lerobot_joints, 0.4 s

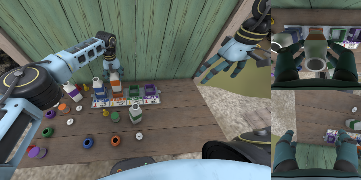R joints 24 123 -11 120 -56 89 109, 334 -392 339, 0 0 -100, 0 100 0, 112, tips 19 -66 131, 19 66 131, -19 66 131, -19 -66 131. L joints 91 -3 -95 41 -85 87 -55, 582 -2 177, 0 0 -100, -16 -99 0, 49, tips 19 32 131, 19 -33 131, -19 -33 131, -19 33 131. Torso joints 702. Base. Camera 127 -20 615, 60 -14 -79, -24 -97 0
{"right_j1.pos": 24.0, "right_j2.pos": 122.8, "right_j3.pos": -10.7, "right_j4.pos": 120.1, "right_j5.pos": -56.1, "right_j6.pos": 88.5, "right_j7.pos": 109.5, "right_grip.pos": 100, "right_thumb_x.pos": 18.6, "right_thumb_y.pos": -65.8, "right_thumb_z.pos": 131.2, "right_index_x.pos": 18.6, "right_index_y.pos": 65.7, "right_index_z.pos": 131.2, "right_middle_x.pos": -18.6, "right_middle_y.pos": 65.7, "right_middle_z.pos": 131.2, "right_ring_x.pos": -18.6, "right_ring_y.pos": -65.7, "right_ring_z.pos": 131.2, "left_j1.pos": 90.9, "left_j2.pos": -3.5, "left_j3.pos": -95.3, "left_j4.pos": 40.8, "left_j5.pos": -85.4, "left_j6.pos": 86.8, "left_j7.pos": -55.0, "left_grip.pos": 44, "left_thumb_x.pos": 18.6, "left_thumb_y.pos": 32.4, "left_thumb_z.pos": 130.5, "left_index_x.pos": 18.6, "left_index_y.pos": -33.3, "left_index_z.pos": 131.0, "left_middle_x.pos": -18.6, "left_middle_y.pos": -32.9, "left_middle_z.pos": 131.1, "left_ring_x.pos": -18.6, "left_ring_y.pos": 32.8, "left_ring_z.pos": 130.8, "t1.pos": 701.6, "forward.pos": 0.0, "left.pos": 0.0, "turn_left.pos": 0.0}

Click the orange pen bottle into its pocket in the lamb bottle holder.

{"right_j1.pos": 24.0, "right_j2.pos": 122.8, "right_j3.pos": -10.7, "right_j4.pos": 120.1, "right_j5.pos": -56.1, "right_j6.pos": 88.5, "right_j7.pos": 109.5, "right_grip.pos": 100, "right_thumb_x.pos": 18.6, "right_thumb_y.pos": -65.8, "right_thumb_z.pos": 131.2, "right_index_x.pos": 18.6, "right_index_y.pos": 65.7, "right_index_z.pos": 131.2, "right_middle_x.pos": -18.6, "right_middle_y.pos": 65.7, "right_middle_z.pos": 131.2, "right_ring_x.pos": -18.6, "right_ring_y.pos": -65.7, "right_ring_z.pos": 131.2, "left_j1.pos": 90.0, "left_j2.pos": -2.7, "left_j3.pos": -95.7, "left_j4.pos": 42.3, "left_j5.pos": -85.8, "left_j6.pos": 85.9, "left_j7.pos": -54.9, "left_grip.pos": 31, "left_thumb_x.pos": 18.6, "left_thumb_y.pos": 10.7, "left_thumb_z.pos": 124.8, "left_index_x.pos": 18.6, "left_index_y.pos": 2.1, "left_index_z.pos": 119.0, "left_middle_x.pos": -18.6, "left_middle_y.pos": 2.5, "left_middle_z.pos": 118.3, "left_ring_x.pos": -18.6, "left_ring_y.pos": -2.1, "left_ring_z.pos": 119.0, "t1.pos": 701.7, "forward.pos": 0.0, "left.pos": 0.1, "turn_left.pos": 0.0}
